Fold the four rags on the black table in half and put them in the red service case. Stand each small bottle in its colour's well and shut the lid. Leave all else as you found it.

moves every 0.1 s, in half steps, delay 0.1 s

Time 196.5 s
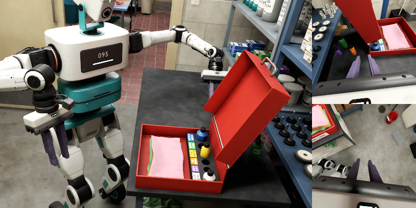C531 R442655411514598490443500418032e360607431 L588663520504571429400499494030e544614631

L588498494500490500500e526478457
L588496494500490500500e528478453
L588498494500490498500
L586500492500490498500
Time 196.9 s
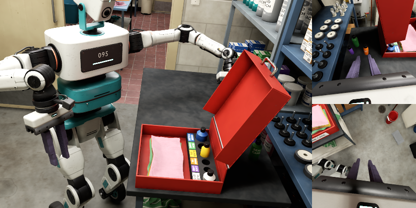C531 R442655411514598490443499418032e360607431 L608663519508571430401499487030e551610621

L579504485500490498500
L558514462500486498500
L536524441500484500500
L523526437500484500500
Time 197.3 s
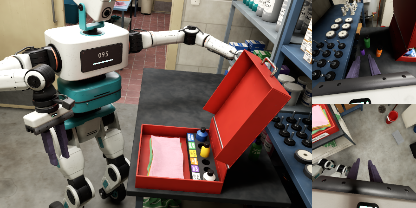C531 R442655411514598489443499418032e360607431 L624664514514571431402500479030e557608608

L514524443500486498500
L510520456500488498500
L507514470500492500500
L503508484500496500500
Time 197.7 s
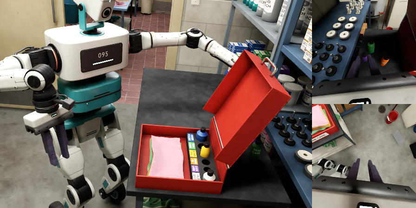C531 R442655411514598490443499418032e360607431 L628669502521571433405500470030e560608598

hold
hold
hold
L502504498500500500506
